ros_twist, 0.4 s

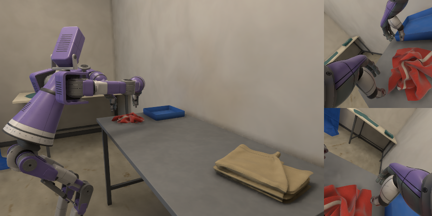R 661 20 904, 0 0 -100, 48 88 0, 45, tips 15 17 124, 21 77 125, 4 77 125, -12 77 122. L 471 56 897, 1 0 -100, -78 -62 -1, 45, tips 15 -17 124, 21 -77 125, 4 -77 125, -12 -77 122. Base. Camera -459 -1336 1273, 71 67 -22, 68 -73 -1

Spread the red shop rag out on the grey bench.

right_twist: {linear: {x: 0.016, y: 0.034, z: -0.033}, angular: {x: 0.00, y: 0.00, z: 0.11}}
right_gripper: {position: 0.045}
right_thumb: {thumb_x: 0.000, thumb_y: 0.000, thumb_z: 0.000}
right_index: {index_x: 0.000, index_y: 0.000, index_z: 0.000}
right_middle: {middle_x: 0.000, middle_y: 0.000, middle_z: 0.000}
right_ring: {ring_x: 0.000, ring_y: 0.000, ring_z: 0.000}
left_twist: {linear: {x: 0.005, y: 0.004, z: -0.019}, angular: {x: 0.00, y: 0.03, z: 0.06}}
left_gripper: {position: 0.045}
left_thumb: {thumb_x: 0.000, thumb_y: 0.000, thumb_z: 0.000}
left_index: {index_x: 0.000, index_y: 0.000, index_z: 0.000}
left_middle: {middle_x: 0.000, middle_y: 0.000, middle_z: 0.000}
left_ring: {ring_x: 0.000, ring_y: 0.000, ring_z: 0.000}
cmd_vel: {linear: {x: 0.000, y: 0.000}, angular: {z: 0.000}}
